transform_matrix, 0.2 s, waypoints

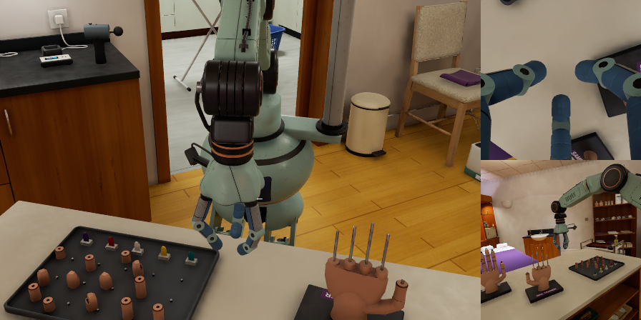R 591 106 203, -1 0 -100, -50 87 0, 30, tips 0 -23 147, 20 11 147, -20 12 147. Base. Camera 1192 267 684, -85 -21 -48, -25 97 1
matrix: -0.866 -0.499 -0.008 0.591 -0.499 0.866 -0.004 0.106 0.009 0.001 -1.000 0.203; gripper: 0.030; thumb: 0.000 -0.023 0.147; index: 0.020 0.011 0.147; middle: -0.020 0.012 0.147
base: 0.000 0.000 0.000

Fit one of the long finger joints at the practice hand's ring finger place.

matrix: -0.875 -0.484 0.000 0.599 -0.484 0.875 -0.001 0.064 0.000 -0.002 -1.000 0.170; gripper: 0.031
